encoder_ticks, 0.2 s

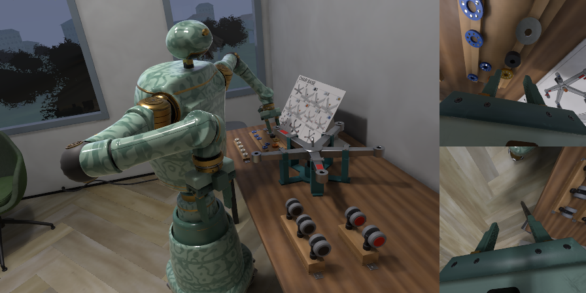R joints 86 89 -67 118 -128 123 -169, 370 -442 300, 0 0 -100, 42 91 0, 63. L joints 72 108 -119 87 156 -44 -95, 200 611 61, 27 -27 -93, 71 71 0, 47. Torso joints 298. Base. Camera 684 -954 737, -44 80 -41, 90 42 -13
3022,3065,1288,3388,596,3442,128,63,2867,3277,699,3038,3821,1548,962,47,298,0,0,2048

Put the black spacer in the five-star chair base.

3021,3065,1288,3389,596,3442,128,63,2892,3277,667,3025,3832,1545,943,47,298,0,0,2048
